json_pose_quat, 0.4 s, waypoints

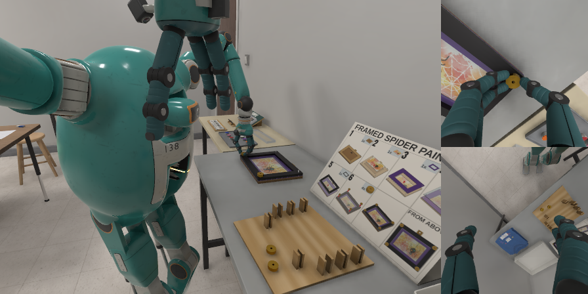R 370 -286 1195, 0 0 -100, 0 100 0, 126, tips 0 -75 146, 12 74 147, -12 74 147. L 164 496 805, 0 -1 -100, -97 24 0, 17, tips 0 17 145, 12 -16 146, -12 -17 146. Base. Camera 529 -545 1264, -39 84 -37, 91 42 -1
{"right": {"position": [0.370, -0.286, 1.195], "rotation": [0.002, 0.000, -1.000, 0.000], "gripper": 0.126, "thumb": [0.000, -0.075, 0.146], "index": [0.012, 0.074, 0.147], "middle": [-0.012, 0.074, 0.147]}, "left": {"position": [0.164, 0.496, 0.805], "rotation": [0.005, 0.618, -0.786, 0.005], "gripper": 0.017, "thumb": [0.000, 0.017, 0.145], "index": [0.012, -0.016, 0.146], "middle": [-0.012, -0.017, 0.146]}, "base": [0.000, 0.000, 0.000]}

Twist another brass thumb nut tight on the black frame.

{"left": {"position": [0.164, 0.496, 0.807], "rotation": [0.005, 0.630, -0.777, 0.005], "gripper": 0.020, "thumb": [0.000, 0.019, 0.145], "index": [0.012, -0.019, 0.146], "middle": [-0.012, -0.020, 0.146]}}
